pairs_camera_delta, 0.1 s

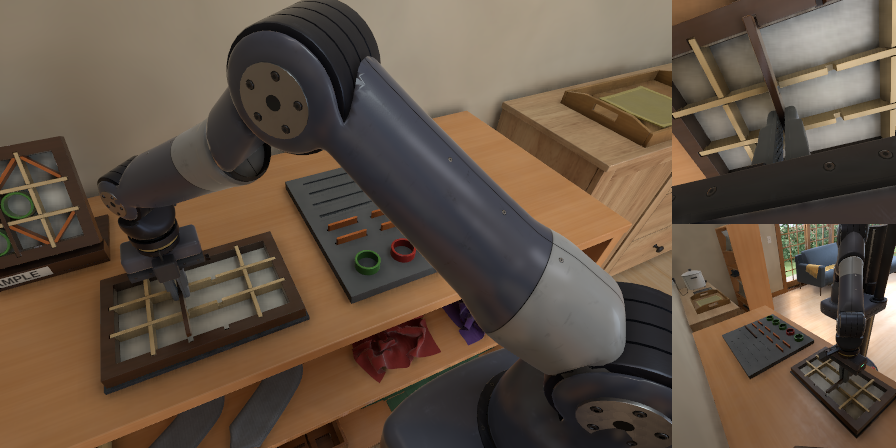R -270 115 680, 0 73 68, 91 -28 30, 6. Base. Camera 605, 0 -73 -68

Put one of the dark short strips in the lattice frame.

position x=+0 y=+3 z=+4 grip=-6 | base forward=+0 left=+0 turn_left=+0.0
